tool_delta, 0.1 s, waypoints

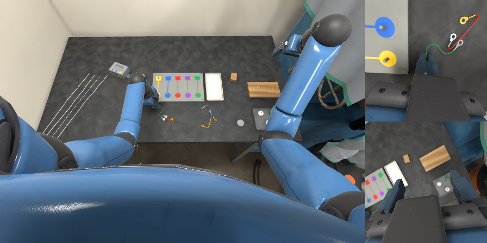R 391 497 479, 16 86 49, 95 0 -31, 94. L -141 857 468, 26 97 -2, -10 0 -100, 3. Camera 882, 0 92 40, 100 0 0

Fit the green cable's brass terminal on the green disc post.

R499500500 L513504452500500500497
